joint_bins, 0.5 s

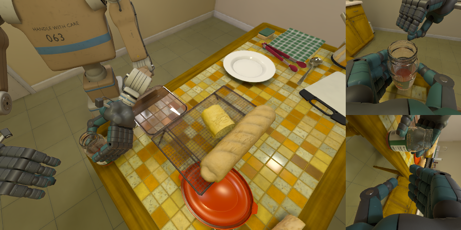R joints 40 23 82 73 -80 -49, 680 -97 122, 33 80 -50, 19 46 87, 30, tips 0 -30 181, 43 26 183, 14 26 183, -14 26 183, -43 26 183. L joints 22 8 108 -129 74 -126, 608 47 84, 53 -72 -44, -81 -59 0, 68, tips 0 48 180, 43 -46 183, 14 -46 183, -14 -46 183, -43 -46 183. Torso joints 443. Camera 911 241 588, -56 14 -81, 30 95 -4

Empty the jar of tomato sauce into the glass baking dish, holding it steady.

128 128 128 128 128 128 51 128 128 128 128 128 128 128 128 128 128 128 128 128 128 128 128 128 128 128 128 128 85 128 124 128 128 132 128 128 133 128 128 133 128 128 133 128 128
